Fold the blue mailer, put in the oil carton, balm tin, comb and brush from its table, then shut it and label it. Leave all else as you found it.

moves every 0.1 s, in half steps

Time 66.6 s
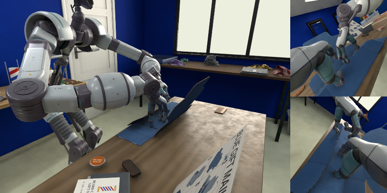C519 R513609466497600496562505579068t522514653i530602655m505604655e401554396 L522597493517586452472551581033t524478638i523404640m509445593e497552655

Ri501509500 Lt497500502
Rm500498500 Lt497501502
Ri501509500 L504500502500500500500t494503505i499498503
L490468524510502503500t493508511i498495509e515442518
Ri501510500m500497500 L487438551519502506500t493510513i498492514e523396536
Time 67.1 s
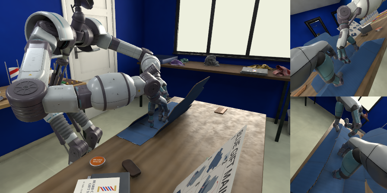C519 R513609466497600496561505579068t522514653i530601655m506603654e401554396 L520592497516588456471547584040t519483646i522400647m509445593e498547656

L512436572526500509500t492508510i499492510e512396545
Rm500497500 L541454586530500511500t492507504i500491505e502410545
L567470595528500512500t494508501i500490501e498406546
L581480597525504512500t505510500i500489500e494410541
L587492576522514507500t507513500i500489500e503426518
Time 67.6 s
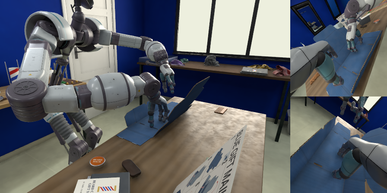C519 R513609466497600496561505579068t522514653i530602654m506602654e401554396 L534583521508597478470524592062t515497653i521384655m509445593e499523668

Ri501510500 L585502548518526505500t509513501i500489500
Rm501499500 L588506531517532503500t505511500i500490499
Ri502510500 L597508520514534502500t503510499i501492499e525518456
Rm501500501 L606512511514538502500e529558433
L609518506516540501500e536560411
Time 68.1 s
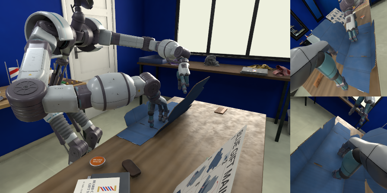C519 R513609466497600496561505579068t522514653i530602654m506601654e401554396 L559584528502599489501511599085t522514652i522372653m509445593e504522660

Rm500500501 L609522499516544501500i500499500e545534390
L605530490516544501500e548512373
Rm499501501 L582562477512530499500
Ri501511501 L550596467508512497500
Rm499502501 L512598462
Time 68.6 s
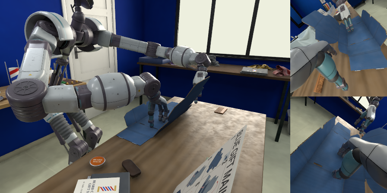C519 R513609466497600496561505579068t522514653i530602654m506601654e401554396 L578600524499600497528503596085t521514652i522371653m509445593e514532631

L488566459503500498500e501524467
L485532472
hold
Rm499502500 L502506499
Ri501510500
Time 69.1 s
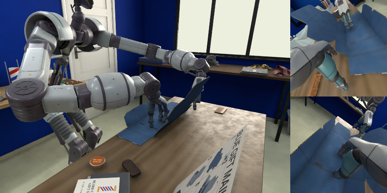C519 R513609466497600496561505579068t522514653i530602655m506602655e401554396 L576605519500600498528502596086t521514652i522371653m509445593e514535626

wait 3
L504506499
Rm500501500
hold
Rm501501500
L503504500
hold
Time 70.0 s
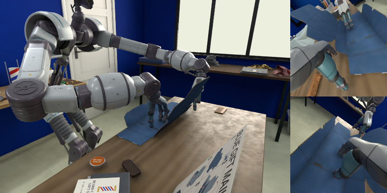C519 R513609466497600496561505579069t522514653i530602655m506603654e401554396 L576606519500600498528502596086t521514652i522371653m509445593e514535626

Ri501510499
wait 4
Ri500510501
hold
Rm500500501
hold
hold
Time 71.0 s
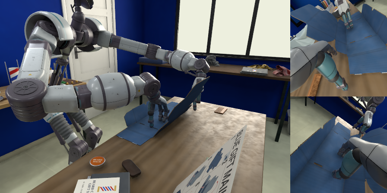C519 R513609466497600496561505579068t522514653i530602655m506603655e401554396 L576606519500600498528502596086t521514652i522371653m509445593e514535626

hold
Ri501510501m499499501
hold
hold
hold
Ri501511500
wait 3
Ri502511499
hold
hold
Rm501500500
Rm500501500
hold
hold
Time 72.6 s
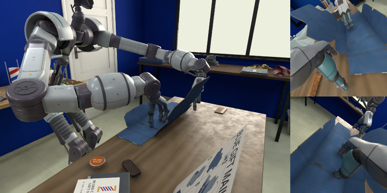C519 R513609466497600496561505579069t522514653i531604654m506603654e401554396 L576606519500600498528502596086t521514652i522371653m509445593e514535626

Ri500508501
Rm500500501
Ri500507501
hold
Ri500507500
hold
Ri500507500
Ri500506500
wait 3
Ri500505500
hold
Ri500505501
Rm501501501
Rm501502501 L500504500
L474504516
Ri499505500 L446504531
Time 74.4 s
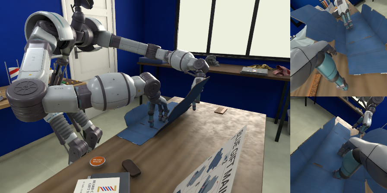C519 R513609466497600497561504579068t522514653i530603655m506602655e401554396 L574606520500600498528502596086t521514652i522371653m509445593e513536629

Ri499504500m500502500 L440500537e481494574
L448496527e484492558
L452494514e487492544
L450496501e488494535
L450492488e493494522
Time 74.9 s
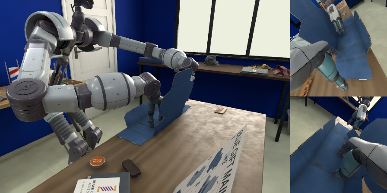C519 R513609467497600497561504579068t522514653i529603655m506602654e401554396 L558604526500600498527501596086t521514652i521371653m509445593e509534644

L455490478e499494508
L464484462e504492495
L469486453e509494481
Ri501504500m499502500 L474494450e510500473
L480506451i500498499e510504469
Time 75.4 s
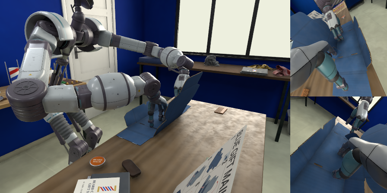C519 R513609466497600497561505579069t522514653i529603654m506603654e401554396 L548600517500600499527501596085t521514652i521372653m509445593e510532642

Ri501503501 L489512454
Rm499501501 L498516455
L502518464i501497499
L502512479t500493501i500507502
L479490519t500490501i500512502
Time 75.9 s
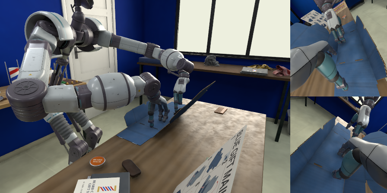C519 R513609467497600497561504579069t522514653i530603655m505603655e401554396 L546603507500600499528502596084t522513652i522371653m509445593e512534634

L452464561t500487501i500515502e480474580
Ri500503500m500500501 L448448590t500489501i500513501e470464604
L459444598t500489500i500511500e465464603
L470448600t500493500i500505500e460466599
Rm501500500 L475456603t500494500i500503500e453472597
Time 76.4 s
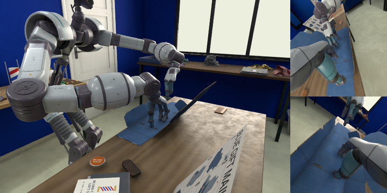C519 R513609467497600496561504579068t522514653i530602655m505603655e401554396 L534590529501600498527502596056t522495653i522392655m509445593e504526659

L466474612i500501500e442476602
L456498614t500492500i500507500m500500498e434482600
Rm500499501 L461536581t500498500i500501500m500501500e448500568
L476572539t500495500i500505500m500500499e472518530
L492590506t500502500i500497500m500500501e493530500
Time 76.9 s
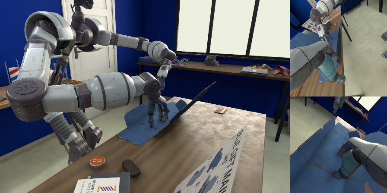C519 R513609467497600496561505579068t522514653i529602654m506603654e401554396 L524594552500600498528502596048t522489653i522395655m509446592e490524679

L503588490e506532484
L523554477
L542518466
L549498458
L542498456i499500500
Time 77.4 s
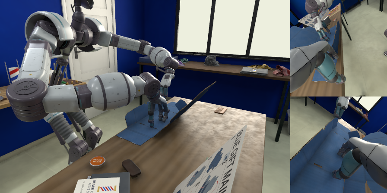C519 R513609467497600496561505579068t522514653i530602654m506602654e401554396 L530605545499600498528502596051t522491653i522394655m509446593e495531670

L532500451
L523500445
L513496442e528496456
L500494441i500499499
L487490443
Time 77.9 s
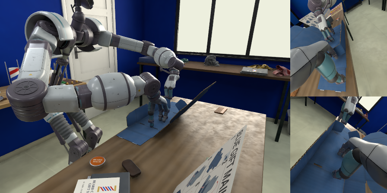C519 R513609467497600496561505579068t522514653i530602654m506602654e401554396 L535604531500600498528502596050t522491653i521394655m509446593e503532658

L475492447i500498499
L471496455
L466502463
L463508472
L462512480e502498496
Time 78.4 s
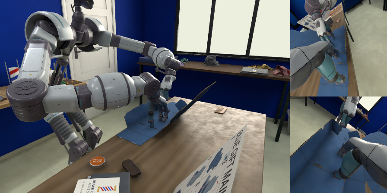C519 R513609467497600496561505579068t522514653i530602654m506602654e401554396 L526603520500600498527502596051t522491653i521393654m509446593e505533652

L468512489i500499501
L477508494
hold
Ri501504501 L499504498
Li501500500
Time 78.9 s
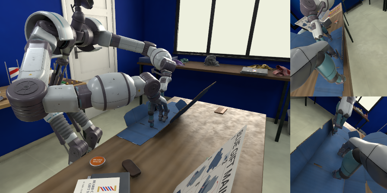C519 R513609467497600496561504579068t522514653i530602655m506602655e401554396 L520605519500600498527502596051t522491653i521392655m509446593e505533652

hold
L505500497t500498500
Rm500499500 L530478487t500496498i500503500
L559456476t501492492i500506494
L572460491494500502500t501492489i501509488
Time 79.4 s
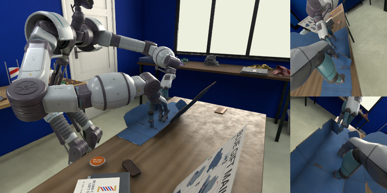C519 R513609467497600496561504579068t522514653i530602655m506602655e401554396 L528598516500600497528503596042t522484649i522398652m509446593e507531649

L573482520486500505500t500497494i500505492e492506516
L577496551480500507500t500499496i501504492e478518538
L583500569477500506500t500497495i500501499e472524544
Ri500503500 L583510569482500505500t501495491i502505492e475526534
L579520560486500505500t500498496i500501497e484526516
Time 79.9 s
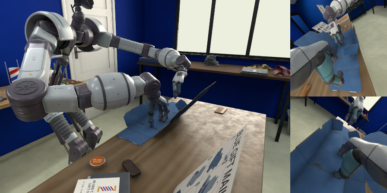C519 R513609467497600497561504579068t522514653i530602655m506602655e401554396 L548597530494598480527520594032t523478638i524406640m509446593e502536657

L574542543i500500498e492528496
L569562535498498501500t500502502e499528481
Rm499500500 L544558518e502522482
L516544506
L503534500
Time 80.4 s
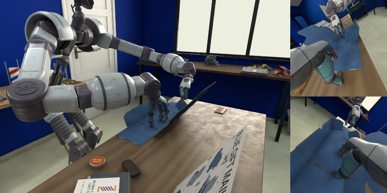C519 R513609467497600497561504579068t522514653i530602654m505602654e401554396 L560609536493597478527523594034t523480639i523404640m509446593e502542654

Rm500501500 L502530499
L503522498
hold
hold
L497510492
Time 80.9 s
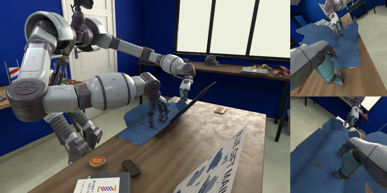C519 R513609467497600496561505579068t522514653i530603654m505602654e401554396 L560611536494597478526522594034t523479638i523404640m509446593e501544653

Ri501502501 L494510487t499501501
L491510484
L490510482
L490510482
L491510484t502501501
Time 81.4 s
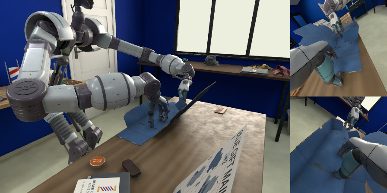C519 R513609467497600497561504579068t522514653i530603655m505602654e401554396 L557611533494598479527522594034t521480638i523404640m509446593e502544652

hold
Lt503500501
hold
L497512492498500501500t504499501
L497510492
L499504496t504499500
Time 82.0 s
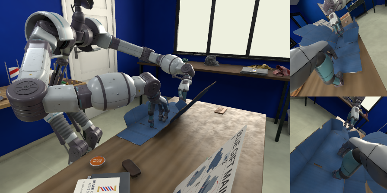C519 R513609467497600497561505579068t522514653i530602655m505602654e401554396 L557611532495598479527522594035t522481639i523404640m509446593e502544652

L500496497t505498500
L502490499e502490503
L502486499
L506494505
Ri500502501 L512508514
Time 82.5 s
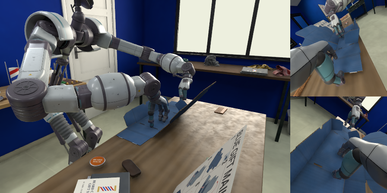C519 R513609466497600497561504579069t522514653i530603655m505602654e401554396 L558609533494597478527522594034t526479639i523404640m509446593e502542653

Ri500502501 L512514514t499499499
L507516507t498500500
L504514502t497501500
L502512496t498501500
L498508490
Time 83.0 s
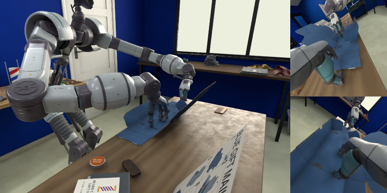C519 R513609467497600497561504579068t522514653i530602655m505602654e401554396 L559611535494597478527523594034t524479639i523404640m509446593e501544653

L492506486
Ri500502500 L492506486
L495504486
L498496490
L497488492
